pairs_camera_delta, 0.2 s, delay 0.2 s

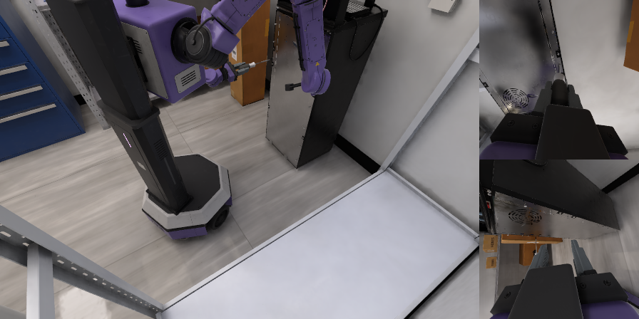R 293 -317 927, 24 -31 92, 41 89 19, 47. L 30 -517 1287, 86 -40 32, -48 -84 24, 29. Base. Camera 1312, -3 -65 -76

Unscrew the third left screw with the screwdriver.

R: position x=+0 y=+0 z=+0 | L: position x=+0 y=-1 z=-1 rotation rx=+49.5 ry=-22.5 rz=+17.7 grip=-10 | base forward=+0 left=+0 turn_left=+0.0
